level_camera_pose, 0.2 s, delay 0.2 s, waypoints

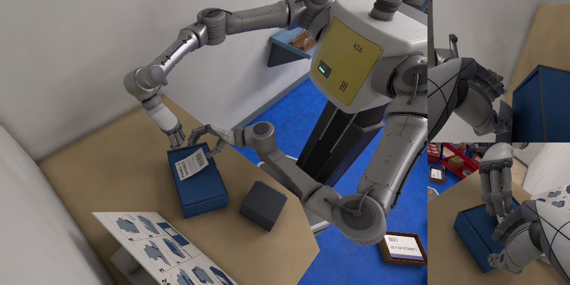R -116 680 580, 4 100 5, 72 0 -70, 24, tips 15 31 134, 25 71 135, 6 71 135, -11 71 132. L -24 682 533, -68 68 -28, 63 35 -69, 44, tips 14 -20 135, 25 -80 135, 6 -81 135, -11 -81 131. Base. Camera 814, 3 77 64, 100 -4 0
R471670395504600505572500430024t500500500i500500500m500500500r500500500 L494671383432568472563535431044t500500500i500500500m500500500r500500500 B500500500

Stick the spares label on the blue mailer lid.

R471670395505600505571500430024 L495672384435570472565533431043i500501500
